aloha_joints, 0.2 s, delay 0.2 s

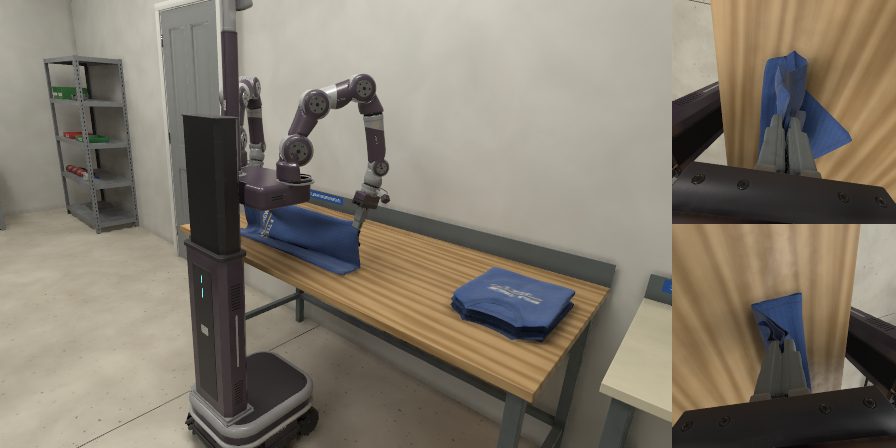R joints 34 22 36 112 0 27 -123, 249 -318 178, -25 16 -96, -97 -1 25, 4. L joints 33 13 49 104 0 31 -123, 251 310 178, -25 -16 -96, 97 -2 -25, 7. Torso joints 826. Base. Camera -875 -1224 617, 71 64 -29, 68 -73 4
[0.569, 0.232, 0.856, 1.815, 0.002, 0.538, -2.145, 0.08, 0.598, 0.383, 0.622, 1.960, -0.008, 0.474, -2.154, 0.04, 0.826, 0.000, 0.000, 0.000]

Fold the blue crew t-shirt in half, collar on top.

[0.513, 0.347, 0.847, 1.704, 0.000, 0.544, -2.090, 0.07, 0.542, 0.495, 0.611, 1.847, -0.006, 0.493, -2.098, 0.01, 0.826, 0.000, 0.000, 0.000]
